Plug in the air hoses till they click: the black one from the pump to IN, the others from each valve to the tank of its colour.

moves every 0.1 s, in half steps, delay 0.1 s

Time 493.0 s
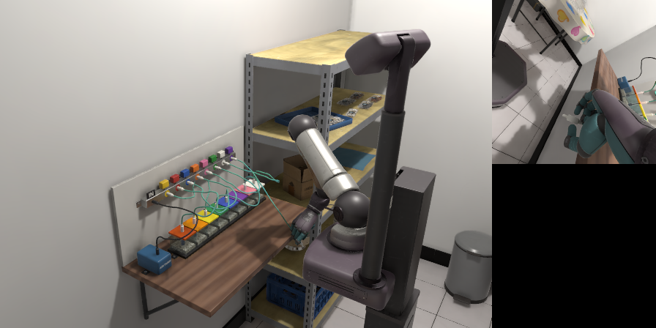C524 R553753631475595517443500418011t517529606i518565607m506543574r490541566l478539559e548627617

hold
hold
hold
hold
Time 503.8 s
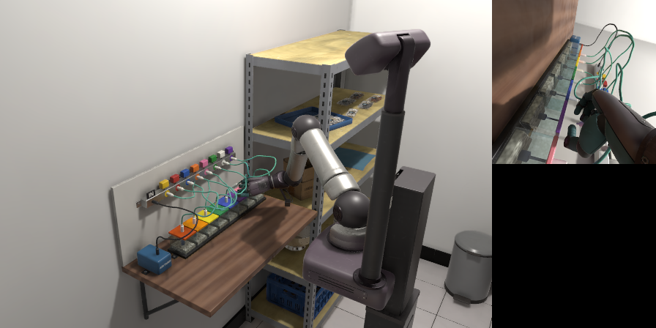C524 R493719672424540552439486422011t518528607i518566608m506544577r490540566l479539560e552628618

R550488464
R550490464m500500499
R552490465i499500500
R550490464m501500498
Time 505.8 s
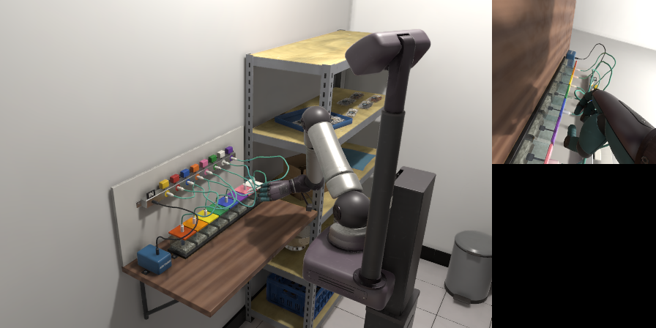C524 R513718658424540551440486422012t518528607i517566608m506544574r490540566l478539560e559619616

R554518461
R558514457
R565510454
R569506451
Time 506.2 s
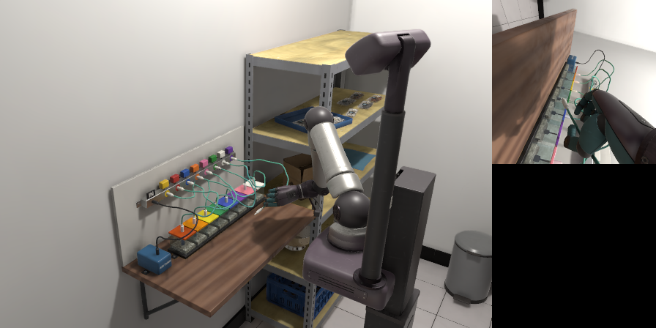C524 R521721653424540551439486422012t518528607i517566608m506544574r490540566l478539560e562620617

R569504451
R562502455
R552502460
R535500474
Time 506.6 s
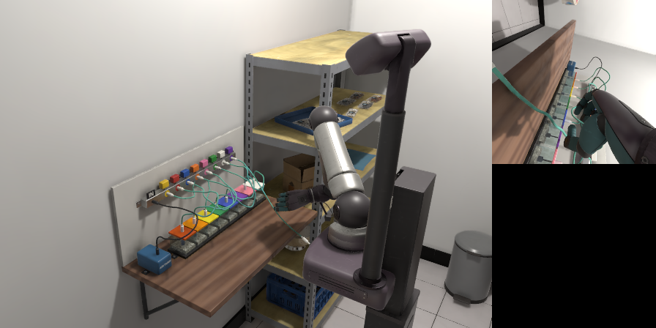C524 R531721646424540551439486422012t518528607i517566608m506544574r490540566l478539560e566620618

R520500484
hold
hold
hold
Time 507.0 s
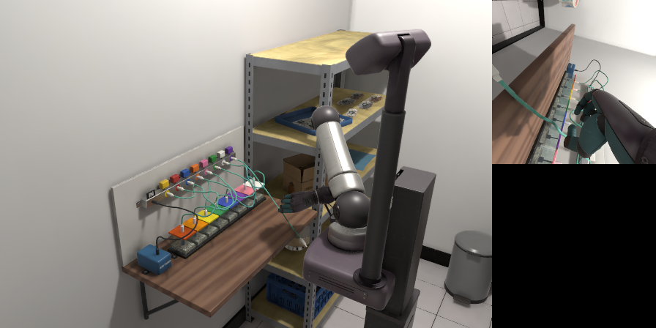C524 R535722643424540551440486422012t518528607i517566608m506544574r490540566l478539560e567620618

hold
hold
hold
R507502495496500486500
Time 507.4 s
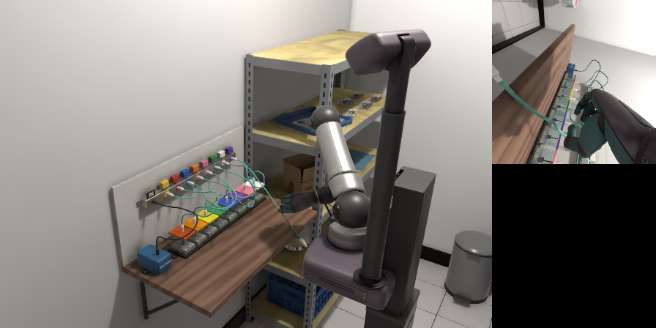C524 R535722643424540551440486422012t518528607i517566608m506544574r490540566l478539560e568620618

R517506491491502472500
R527508485484502454500
R534512480479504443500
R540514479474506435500
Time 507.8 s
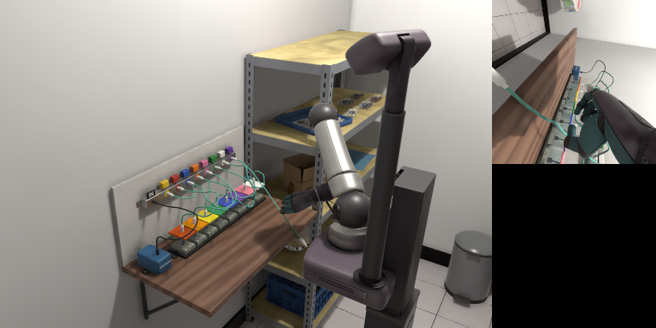C524 R537723642431553549438491422012t518528607i517566608m506544574r490540566l478539560e565616615

R541516480472508432500
R543518481469512432500
R545522482466512433500
R546526483460514436500
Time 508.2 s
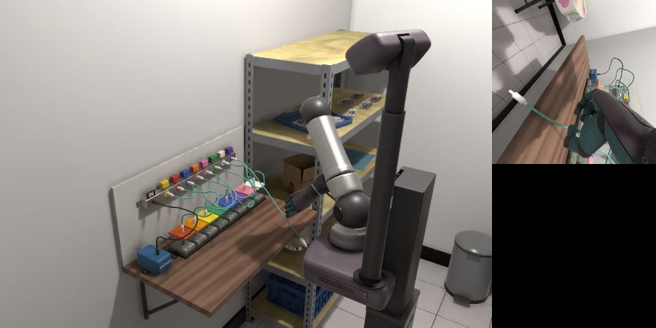C524 R544727639456580542433502425012t518528607i517566608m506544574r490540566l478539560e556609606

R544532483455512441500
R536536488450512447500
R526542494444512453500
R514542499446510461500
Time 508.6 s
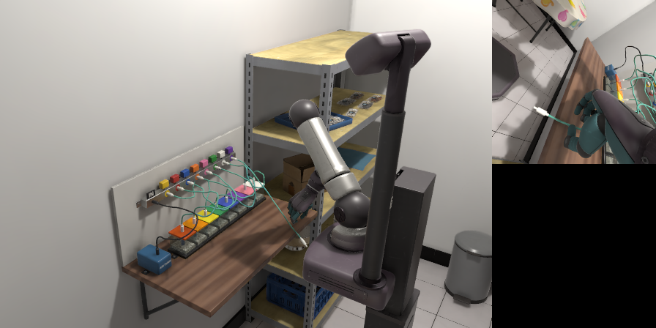C524 R552733636486596523430506429012t518528607i517566608m506544574r490540566l478539560e547610603

R508538502451508468500
R502526501466504479500
hold
R501506498
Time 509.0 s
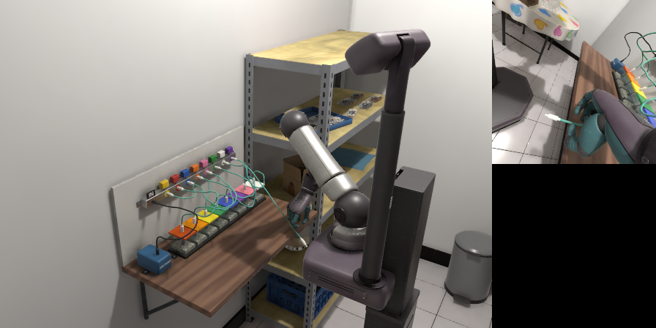C524 R553738636502600499428501430012t518528607i517566608m506544574r490540566l478539560e540621608

hold
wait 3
R501498498
R503504495503500504500
R507516488507500508500
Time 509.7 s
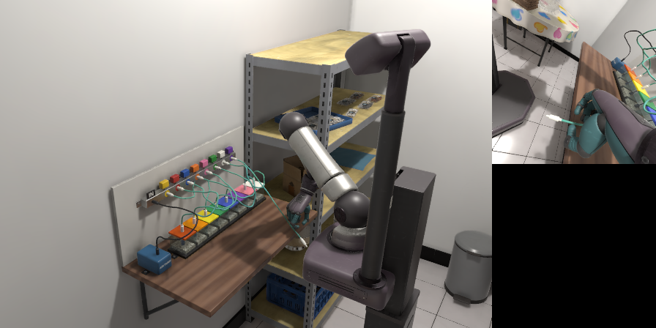C524 R553739636504600497428500430012t518528607i517566608m506544574r490540566l478539560e539623609

R514534478514498517500
R520550468521496523500
R522560464525496525500
R520562468526496524500
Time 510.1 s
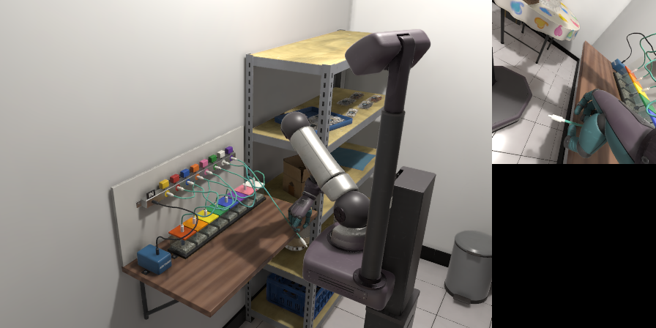C524 R555743633497600502429499430012t518528607i517566608m506544574r490540566l478539560e542623610

R513556477520498518500
R503544490
R497530496
R496516500503500504500
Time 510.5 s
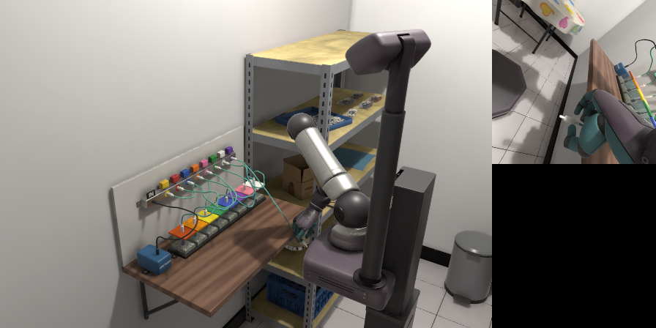C524 R556752630486598513430500429012t518528607i517566608m506544574r490540566l478539560e547626615

hold
hold
hold
hold
